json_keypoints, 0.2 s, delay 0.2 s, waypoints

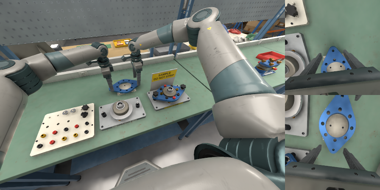R 708 -177 48, -1 2 -100, 100 0 -1, 92. L 710 21 46, -1 -1 -100, 100 0 -1, 92. Base. Camera 133 -26 528, 63 -22 -74, -33 -95 0
{"right": {"points": [708.5, -179.2, 167.7, 651.3, -177.2, 48.1, 763.8, -176.9, 47.3]}, "left": {"points": [711.2, 21.8, 166.0, 765.8, 21.2, 45.5, 654.2, 21.1, 46.6]}, "base": [0.0, 0.0, 0.000]}

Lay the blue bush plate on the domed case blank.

{"right": {"points": [710.3, -178.9, 164.1, 654.0, -178.9, 44.2, 766.5, -178.7, 44.1]}, "left": {"points": [713.4, 21.0, 162.9, 768.8, 21.3, 42.7, 657.2, 20.8, 43.1]}, "base": [0.0, 0.4, 0.000]}
